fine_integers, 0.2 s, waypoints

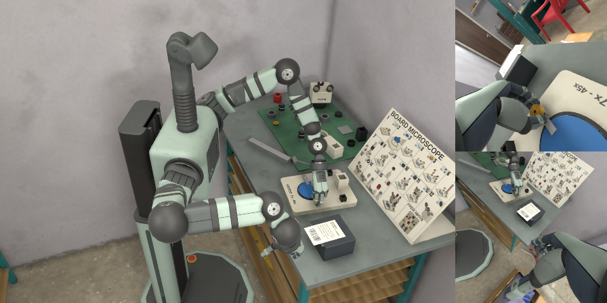R 377 -306 254, -48 5 -88, 72 60 -35, 81, tips 13 -10 103, 18 89 104, 3 90 105, -11 90 102. L 476 116 43, 1 0 -100, -30 96 0, 17, tips 14 -22 104, 20 -50 104, 5 -52 104, -8 -37 47. Base. Camera 431 -1029 1209, -18 75 -64, 98 21 -4
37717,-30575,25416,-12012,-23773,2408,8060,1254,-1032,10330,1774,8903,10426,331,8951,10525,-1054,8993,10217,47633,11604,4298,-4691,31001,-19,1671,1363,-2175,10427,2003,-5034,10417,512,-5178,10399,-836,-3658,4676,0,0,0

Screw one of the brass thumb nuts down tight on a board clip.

37834,-30618,25362,-12007,-23771,2418,8060,1252,-1024,10333,1776,8897,10428,329,8946,10527,-1056,8988,10219,47655,11576,4224,3216,31143,-205,214,1360,-4611,9548,1886,-4433,10216,466,-4218,10006,-832,-3590,4730,4,-4,-5
